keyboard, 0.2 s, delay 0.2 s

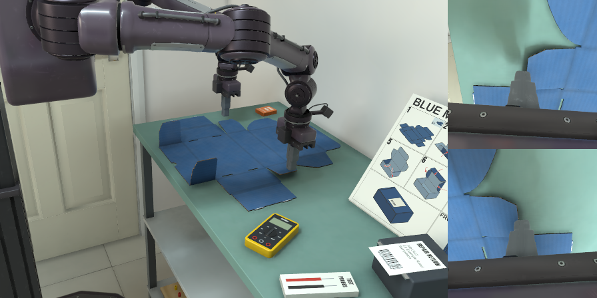R 203 576 1023, 0 100 -1, 45 0 -89, 0. L 27 577 1369, -1 100 1, 45 1 -89, 0. Base. Camera 1470, 2 46 89, 100 -4 0

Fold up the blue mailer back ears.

R> f11 w1 L> f10 s1
